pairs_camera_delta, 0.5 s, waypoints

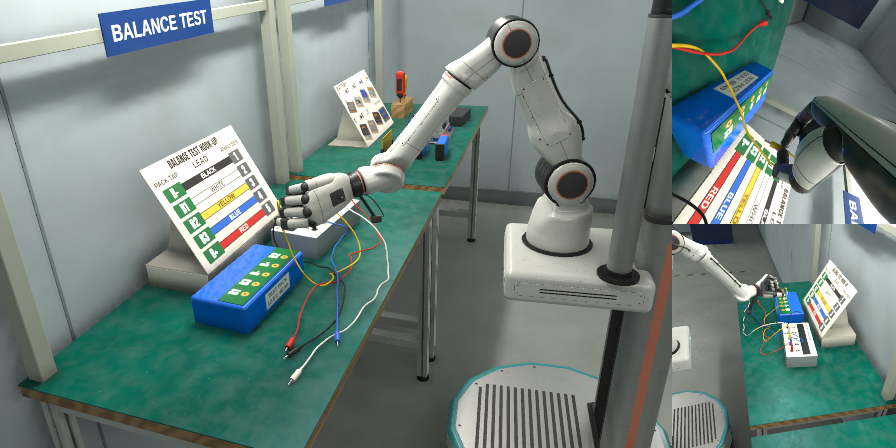R -144 -22 1422, -90 11 42, -34 41 -84, 0, tips 25 53 155, 26 78 157, 9 64 89, -14 61 79, -31 59 72. Base. Camera 756, -5 -91 -42

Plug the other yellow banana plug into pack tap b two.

position x=+4 y=+1 z=+15 rotation rx=-0.4 ry=-0.2 rz=+0.5 grip=+1 thumb thumb_x=+2 thumb_y=+7 thumb_z=-3 index index_x=+1 index_y=-6 index_z=-3 middle middle_x=+0 middle_y=+0 middle_z=+0 ring ring_x=+0 ring_y=+0 ring_z=-1 little little_x=+1 little_y=+0 little_z=+1 | base forward=+0 left=+0 turn_left=+0.0
